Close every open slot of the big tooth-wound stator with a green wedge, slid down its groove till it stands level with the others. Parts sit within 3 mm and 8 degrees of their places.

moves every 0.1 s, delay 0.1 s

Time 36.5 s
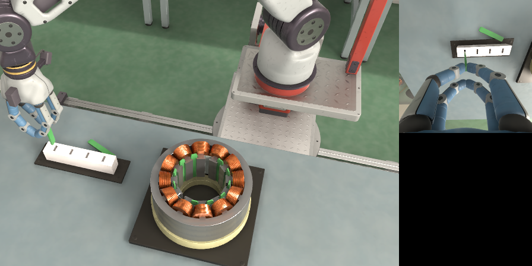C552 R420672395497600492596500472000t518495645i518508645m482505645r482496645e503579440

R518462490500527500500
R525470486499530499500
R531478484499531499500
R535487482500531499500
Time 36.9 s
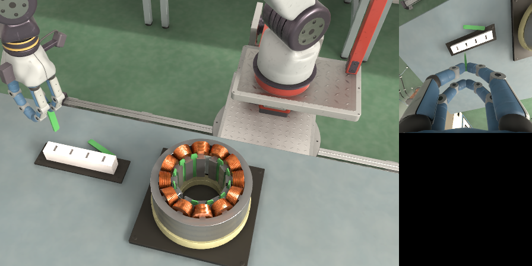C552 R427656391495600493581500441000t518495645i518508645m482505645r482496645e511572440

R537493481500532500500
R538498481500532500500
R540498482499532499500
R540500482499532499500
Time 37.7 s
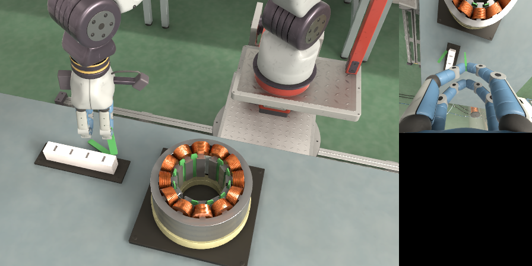C552 R459652375491600499501499400000t518495645i518508645m482505645r482496645e531564439

R542500482499532499500
R542500481500532499500
R542501481500530499500
R540505482499526500500
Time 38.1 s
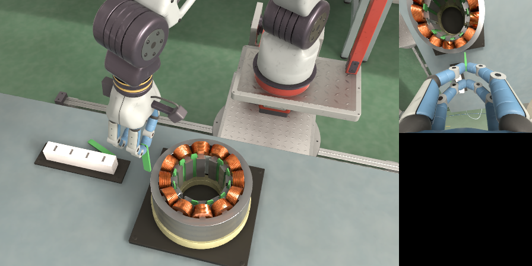C552 R477652368492600503456499410000t518495645i518508645m482505645r482496645e538562437

R536509484499520500500
R524513489500512499500
R512514494500505499500
R504511498
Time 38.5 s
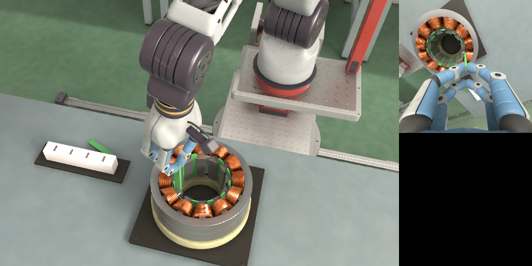C552 R491655361493600505431499427000t518495645i518508645m482505645r482496645e543562434

R501505500
R499502500
hold
R500501500
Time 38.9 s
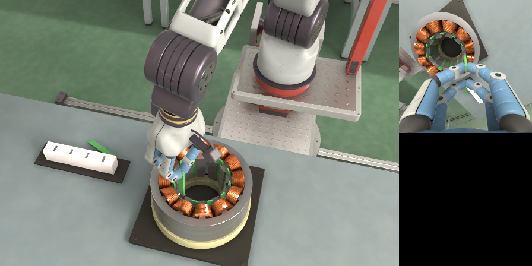C552 R492659360493600505431499428000t518495645i518508645m482505645r482496645e542562433

hold
R500500500
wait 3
R500501501
R500503501500501501500
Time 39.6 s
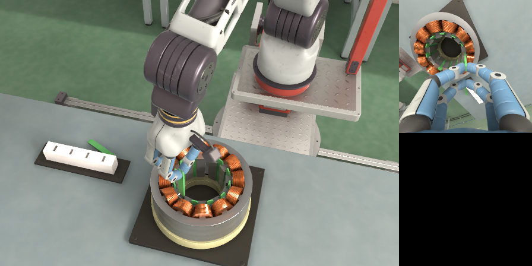C552 R492659360493600505431499428000t518495645i518508645m482505645r482496645e542562433

R499505502
R499505501499500501500
R500505501
R500505501
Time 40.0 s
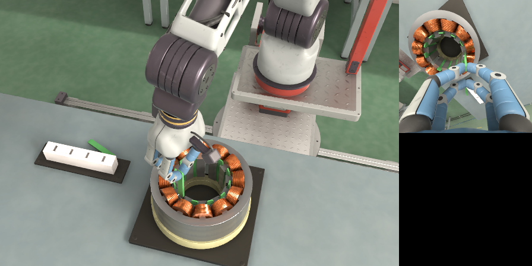C552 R492660361492600505430498428000t518495645i518508645m482505645r482496645e542562434

R500506500
R500505500
R500504500
R500502500
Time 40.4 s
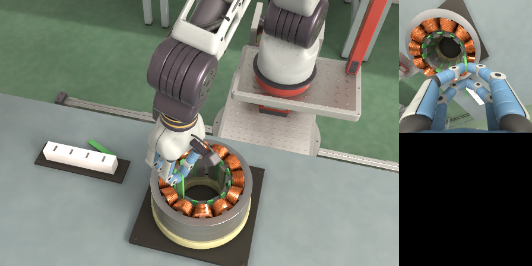C552 R492663361492600504430497428000t518495645i518508645m482505645r482496645e542563433

hold
hold
hold
R500506500
R500512500
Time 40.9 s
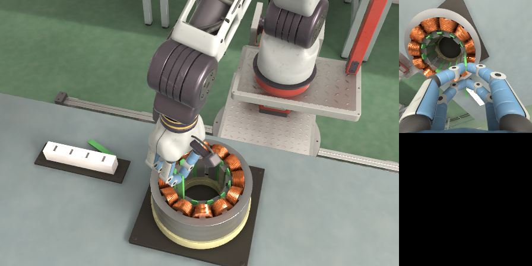C552 R492663361492600504430497428000t518495645i518508645m482505645r482496645e542563433

R500518500
R500521500
R499523500
R500521500t500520488i500469480m500470480r500531479
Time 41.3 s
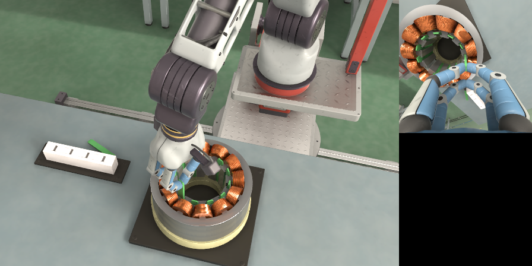C552 R492670361492600504430498428000t518495645i518508645m482505645r482496645e541564431

R500516500t500507497i500488495m500489495r500512495
R500509499t500499500i500500501m500500501r500500501
R500504500i500501500m500501500r500499500
Rt500500499
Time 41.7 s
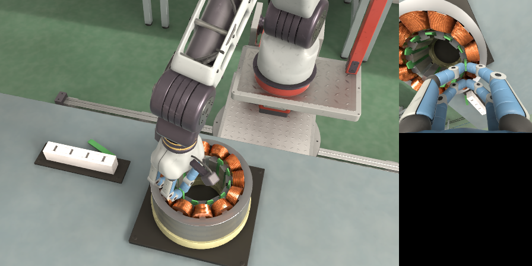C552 R492677361492600504430497428000t518493646i518508646m482507646r482495646e539565428

Rt500500499i500501499m500500499r500500499
Rt500499499i500501499m500501499r500499499
hold
Ri500501500
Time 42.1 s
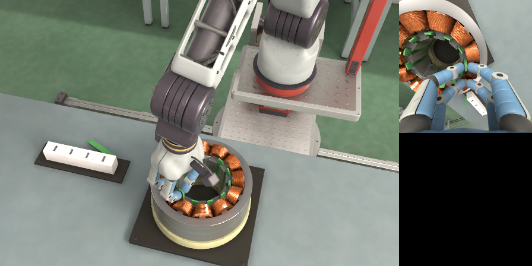C552 R492677361492600504430497428004t518491645i518511646m482509646r482493646e539565428

R500498500t500499500i500502500m500501500r500499500
R500493500t500494501i500506501m500506501r500492501
R499487501t500490502i500510501m500510501r500488501
R493481507t500487501i500512501m500513501r500485501
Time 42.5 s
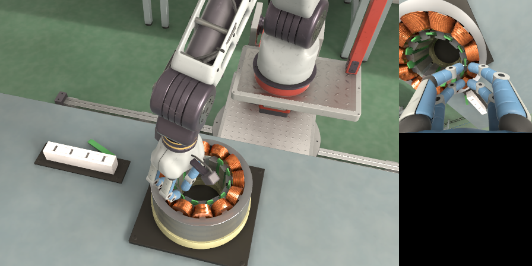C552 R492675361492600504430497428010t518488645i518514646m482511646r482490646e539565429

R485478514500499499500t500487500i500513500m500514500r500486500
R474484525t500487500i500513500m500513500r500486500
R465493533500498499500t500488500i500513500m500513500r500487500
R461498537499497498500t500488500i500512500m500513500r500487500
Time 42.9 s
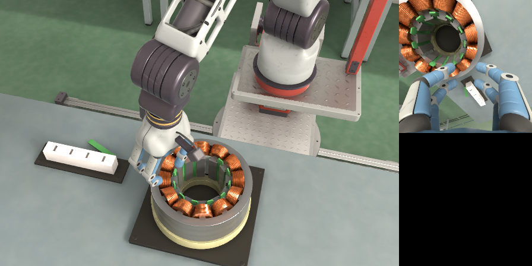C552 R484668369493600504431498428041t518472646i518529646m482527646r482473647e539563434

R460500537499496498500t500490500i500511500m500511500r500489500
R459500538499497498500i500506500m500508500
R460501538500497498500
R460503538500497498500
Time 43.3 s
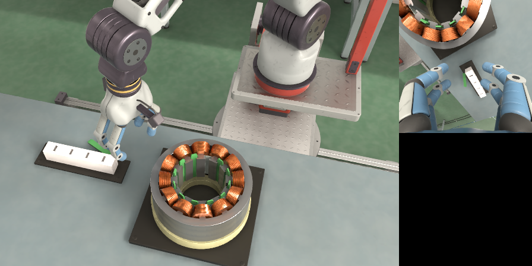C552 R468668385496600502435499424063t518461646i518540646m482539646r482461647e533562440

R461505537499497498500
R464505535499497498500
R468504530500497499500
R476504522500498500500
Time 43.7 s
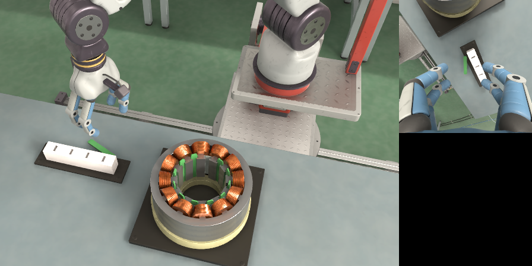C552 R452670400500600500438500421064t518460646i518540646m482540646r482460647e525564445

R485504515500499500500
R492501508
R496500504
R498500502
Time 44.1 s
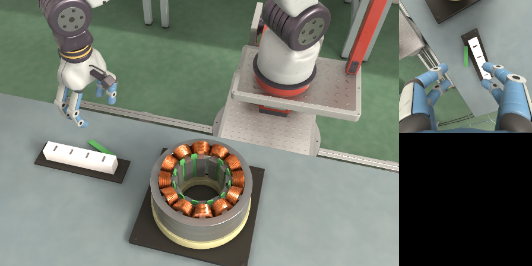C552 R446671406500600500440500420064t518460646i518540646m482540646r482460647e521566446

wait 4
Rt500498501i500502501m500502501r500498501
Rt500490503i500510502m500510502r500490502
Rt500478503i500522502m500522502r500478502
Rt500473501i500529500m500529500r500471500
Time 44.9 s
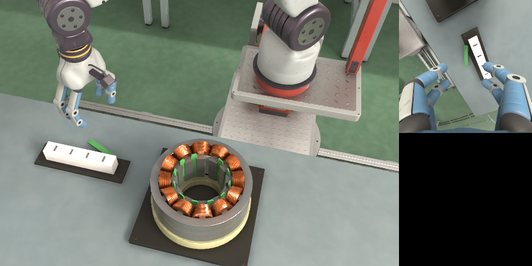C552 R446671406500600500439500420070t518457647i518543647m482543647r482458648e521566447

Rt500477498i500525498m500525498r500475498
Rt500486497
hold
hold
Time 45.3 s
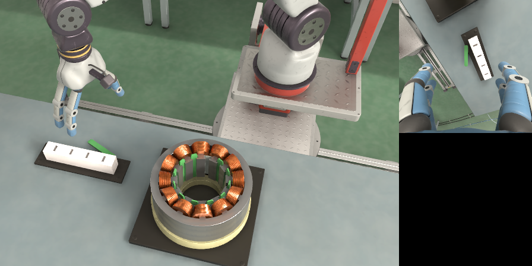C552 R446671406500600500439500420126t519428648i518572647m482572647r482428647e521566447

hold
R498503501t500509500i500497500m500497500r500503500
R495507503t500512500i500493500m500493500r500507500
R493509505499500501500t500512500i500490500m500490500r500509500
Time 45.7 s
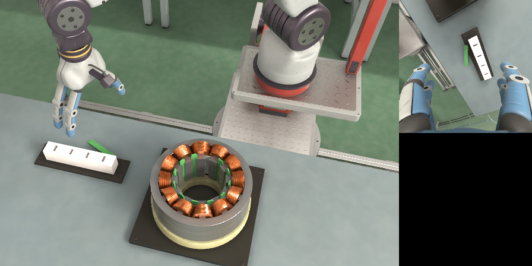C552 R446671406500600500439500420126t519427647i518573647m482573647r482427647e520566446

R493509505t500508500i500490500m500489500r500510500
R493509505499500502500t500506500i500490500m500490500r500510500
R493510505t500505500i500489500m500489500r500510500
R493510506499501502500t500504500i500489500m500489500r500510500
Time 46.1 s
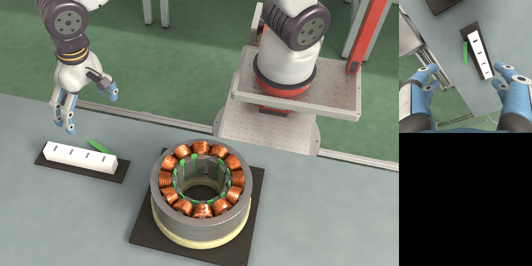C552 R443675408499600499439498420104t519441647i518561647m482560647r482439647e518567447

R493511505498501501500t500505500i500489500m500489500r500510500
R493510505498500501500t500506500i500489499m500489499r500510500
R494511505499500502500t500507499i500489494m500489494r500510496
R494511505t500507500i500489490m500489490r500511492
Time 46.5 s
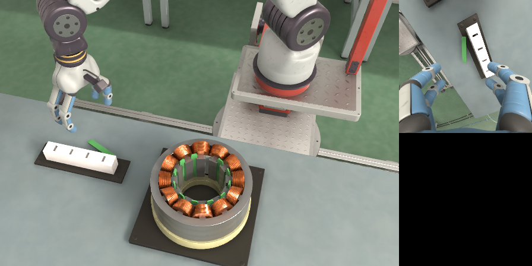C552 R440679411497600497439495421085t518447647i518548647m482548647r482451647e516568447

R494511505499501502500t500508498i500489487m500489486r500511488
R495511504t500508495i500490489m500490489r500510487
R496511503498500502500t500509491i500490493m500490493r500510491
R496512503t500509488i500490496m500490497r500510495
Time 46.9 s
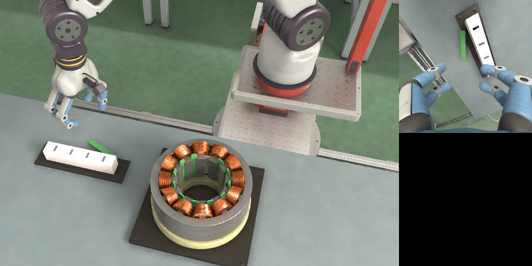C552 R437684413494600495438493422060t518457645i518533634m482533633r482466636e513569447

R496512503499500502500t500509489i500491499m500494499r500510498
R497513502499501502500t500509492m500495499r500506499
R497513503t500508497i500495500m500495500r500505500
R498513502498500501500t500507499m500495500r500505500
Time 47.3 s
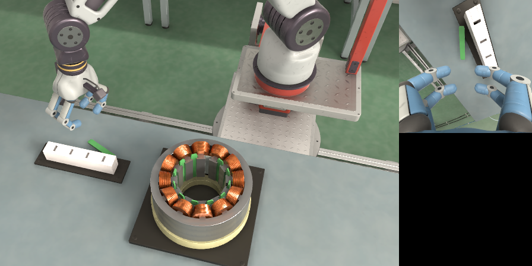C552 R436689414492599494438490422038t518469632i518523631m482524631r482476631e511570447

R499513502498500501500t500506500r500504500
R499513501499500502500t500506500
R499513500499500502500t500505500i500499500
R500512500t500501499i500498499m500498499r500502499
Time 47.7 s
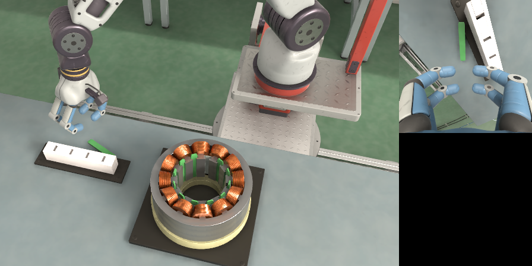C552 R435695414490599492438487422027t518477631i518520631m482519631r482481631e509572447

R500512500499501501500t500504497i500491496m500491496r500509496
R500509500499501501500t500501500i500500501m500500501r500499500
R501505500499500501500i500502501m500502501r500498501
R500502500
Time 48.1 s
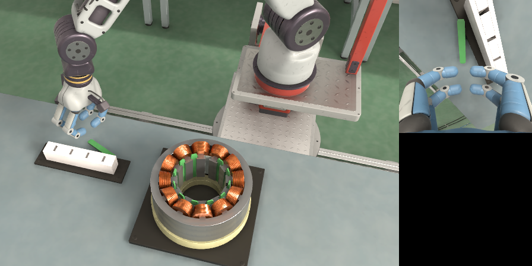C552 R435700414488599490438485423017t518481629i518515629m482514629r482486628e507573447

R500501500
hold
hold
hold
R500505500t500502500i500499500m500499500r500501500
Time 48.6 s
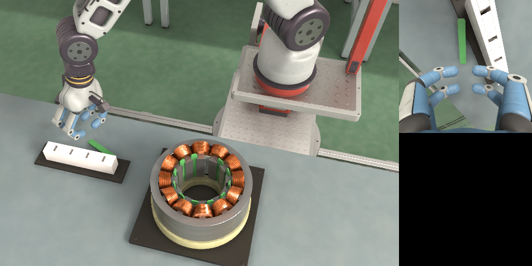C552 R435700414488599490438484423023t518481631i518519631m482519631r482481630e507573447

R500510500t500505498i500494497m500494497r500506497
R501514499499500501500t500501500i500499500m500499500r500501500
R501515499t500504499i500494498m500494498r500506498
R500515500t500499501i500501502m500502502r500498502
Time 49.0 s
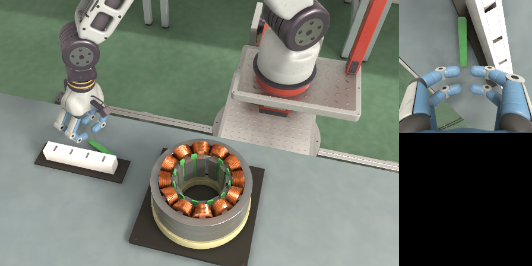C552 R435704414487599489438483423017t518484630i518516629m482516629r482484629e505575446

R500512500499500501500i500501501
R500507500
R500504500m500501500
R500502500
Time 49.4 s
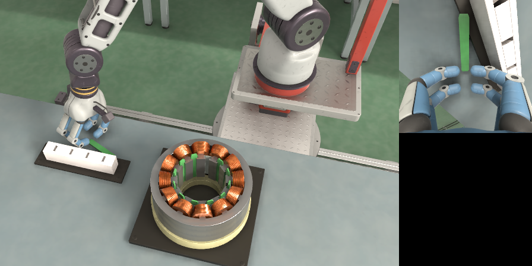C552 R435709414486598488438482423018t518483631i518517630m482517631r482483631e503576445

hold
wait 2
R500501500
R500502500
R499503499
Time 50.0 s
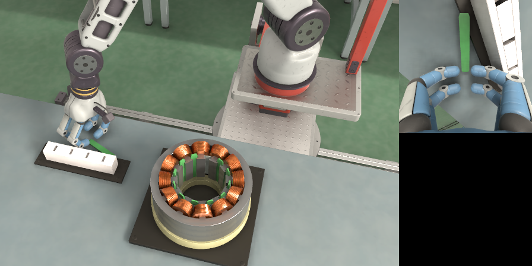C552 R435709414486598488438482423018t518483631i518517630m482517630r482483631e503577445

R499504499
R500504499
R500503500
R500499500
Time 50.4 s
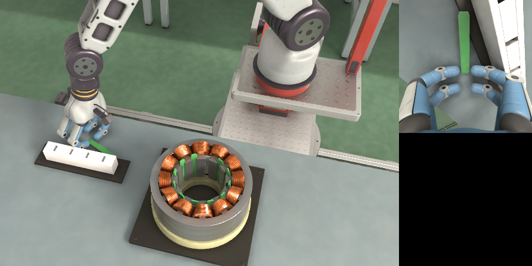C552 R435711414486598488438482423017t518483630i518517630m482517630r482483631e502577445

Rt500499501
hold
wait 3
R501501500
hold
